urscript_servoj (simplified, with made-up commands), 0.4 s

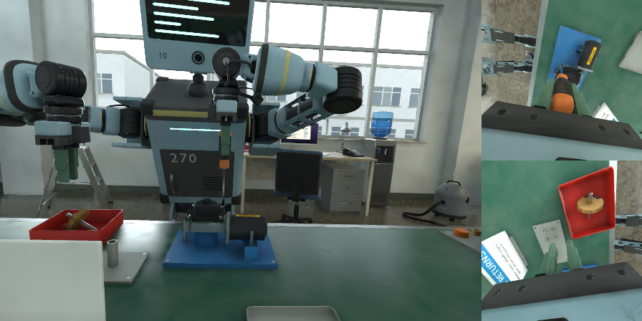R joints 128 56 -84 120 -79 99 -24, 435 -253 188, 1 0 -100, -100 2 -1, 19. L joints 141 32 -83 121 115 -96 4, 366 101 251, -1 1 -100, 100 5 -1, 29. Torso joints 373. Base. Camera 995 107 318, -99 6 -15, 5 100 4
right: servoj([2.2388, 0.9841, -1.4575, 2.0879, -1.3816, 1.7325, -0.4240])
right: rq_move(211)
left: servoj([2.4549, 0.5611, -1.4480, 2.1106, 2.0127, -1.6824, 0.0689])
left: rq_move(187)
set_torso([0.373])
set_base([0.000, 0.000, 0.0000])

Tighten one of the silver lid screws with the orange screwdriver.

left: servoj([2.5734, 0.5725, -1.5706, 2.1215, 2.0662, -1.5804, 0.9839])
left: rq_move(254)
